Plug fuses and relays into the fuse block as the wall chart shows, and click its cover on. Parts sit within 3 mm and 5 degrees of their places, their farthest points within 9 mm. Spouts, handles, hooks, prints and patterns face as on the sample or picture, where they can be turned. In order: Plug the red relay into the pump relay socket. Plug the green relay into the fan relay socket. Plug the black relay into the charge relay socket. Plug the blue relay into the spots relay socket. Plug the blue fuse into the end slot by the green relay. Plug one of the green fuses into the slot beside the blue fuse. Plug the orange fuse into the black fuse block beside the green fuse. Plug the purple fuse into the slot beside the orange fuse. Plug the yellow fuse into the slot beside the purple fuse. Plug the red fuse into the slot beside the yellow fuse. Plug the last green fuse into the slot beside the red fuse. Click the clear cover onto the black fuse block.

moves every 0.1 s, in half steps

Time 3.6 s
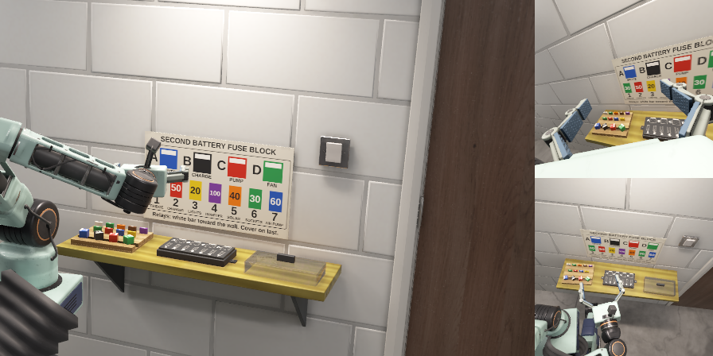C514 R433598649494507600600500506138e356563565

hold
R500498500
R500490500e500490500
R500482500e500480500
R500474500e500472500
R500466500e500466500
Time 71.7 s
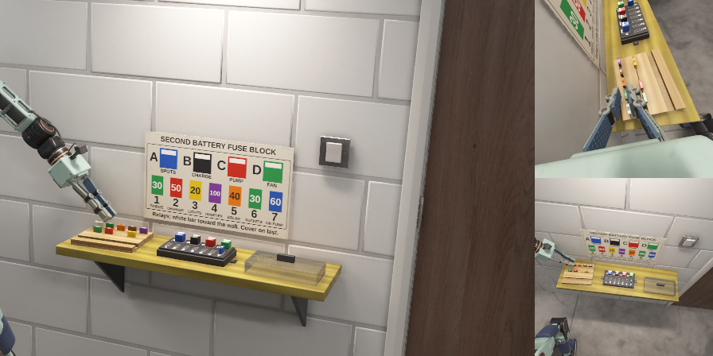C514 R397643705568571482475500403016e287534698

R500522500
R500522500
R500514500
hold
hold
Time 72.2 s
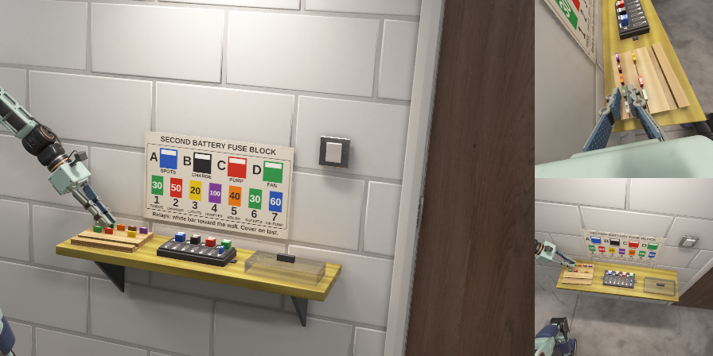C514 R397647705569571482475500403016e287538699

R502500500500500500484
hold
hold
hold
hold
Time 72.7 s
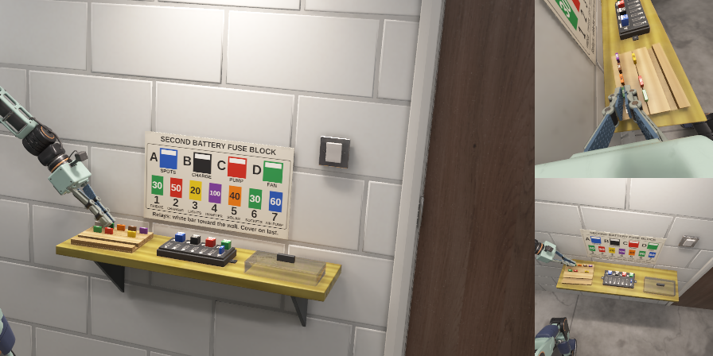C514 R397647705569571482475500403005e287538699

hold
hold
hold
R500486500
R500468500
R500448500
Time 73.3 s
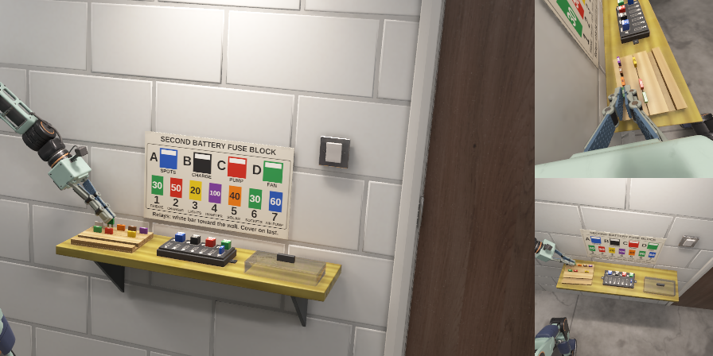C514 R397642705569571482475500403005e287535698

R506436497498498500500
R530446483498484500500
R553466471500470500500
R566484463500464500500
R567494461500462498500
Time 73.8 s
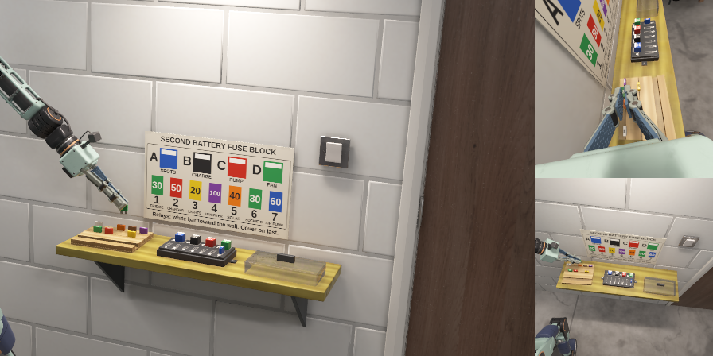C514 R409632698570571497497499400005e294522695

R566500463500462498500e575490510
R566500463500462500500e593490510
R569500461500462500500e604494507
R567500461500460500500e612502502
R564500463500460500500e615508496
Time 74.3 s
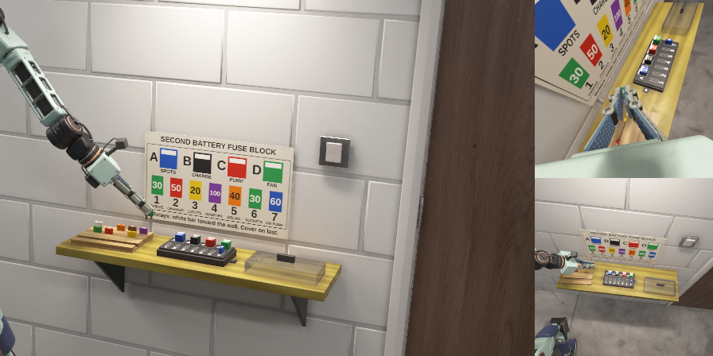C514 R427633687567571523533499406005e319521697

R564500463500462502500e620516489
R566500463502462500500e623520481
R566498463502462500500e622522473
R564498463500462500500
R567500461500460500500
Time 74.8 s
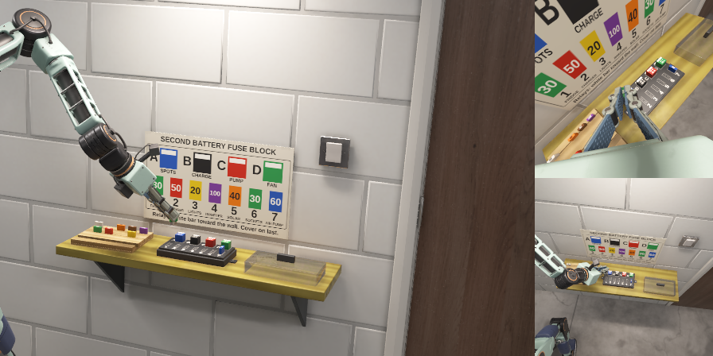C514 R443632678556571543562499421005e352526691

R567500461500460500500
R565500461500462500500
R565498461500462500500
R565500461502464500500
R560500462502466500500
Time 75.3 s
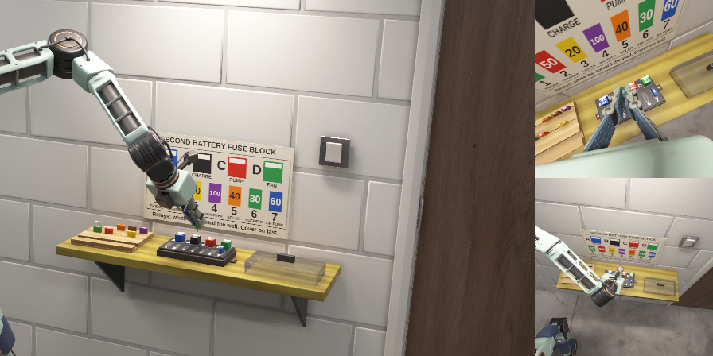C514 R462633666533572561588500452005e379537675

R554502467500468498500
R541508474500476498500
R530516483500484498500
R517526492500492498500
R506532497500496500500
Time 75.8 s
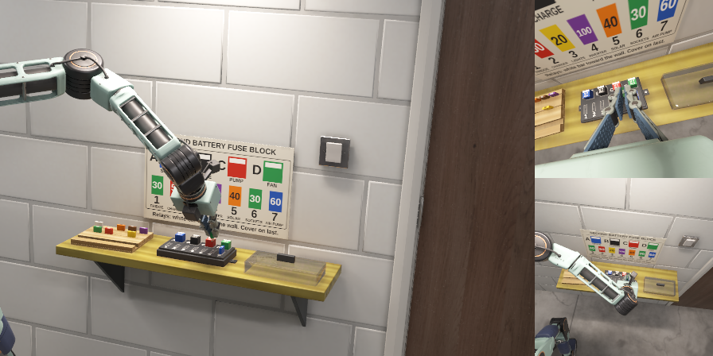C514 R471637660522572566595500469005e392546662

R502532498
R500528500
R500516500
hold
R500500500
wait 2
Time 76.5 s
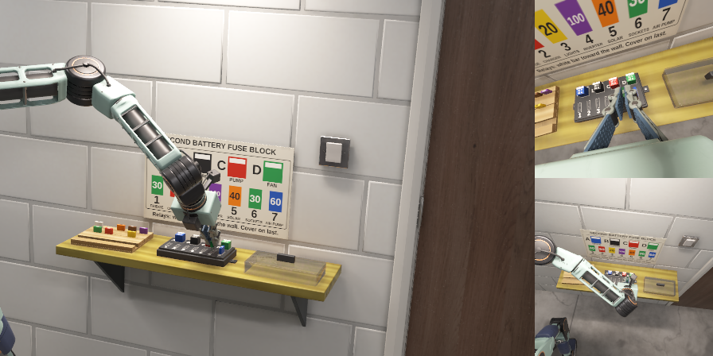C514 R471642660522572566595500469005e393550660

R500502500
R500504500
R500506500
R500506500
R500508500
